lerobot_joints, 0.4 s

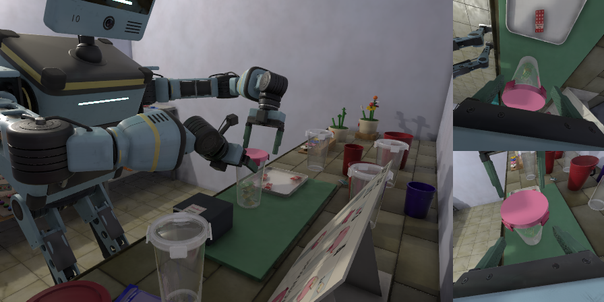R joints 110 15 -89 86 -77 37 -27, 535 138 164, 7 81 -59, 100 -6 3, 96. L joints 119 53 -86 90 108 -85 -57, 545 270 186, -2 -34 -94, 100 -7 0, 96. Torso joints 405. Base. Camera 898 -572 450, -47 83 -29, 87 50 2
{"right_j1.pos": 110.0, "right_j2.pos": 15.1, "right_j3.pos": -89.5, "right_j4.pos": 85.9, "right_j5.pos": -77.1, "right_j6.pos": 36.5, "right_j7.pos": -26.6, "right_grip.pos": 88, "left_j1.pos": 119.2, "left_j2.pos": 53.2, "left_j3.pos": -86.0, "left_j4.pos": 90.0, "left_j5.pos": 108.2, "left_j6.pos": -84.9, "left_j7.pos": -57.0, "left_grip.pos": 88, "t1.pos": 405.3, "forward.pos": 0.0, "left.pos": 0.0, "turn_left.pos": 0.0}

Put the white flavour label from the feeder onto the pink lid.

{"right_j1.pos": 114.2, "right_j2.pos": 28.5, "right_j3.pos": -97.5, "right_j4.pos": 104.5, "right_j5.pos": -99.0, "right_j6.pos": 26.9, "right_j7.pos": -24.4, "right_grip.pos": 77, "left_j1.pos": 125.2, "left_j2.pos": 52.9, "left_j3.pos": -84.9, "left_j4.pos": 86.8, "left_j5.pos": 111.6, "left_j6.pos": -91.1, "left_j7.pos": -57.4, "left_grip.pos": 88, "t1.pos": 404.2, "forward.pos": -0.1, "left.pos": -0.1, "turn_left.pos": 0.0}
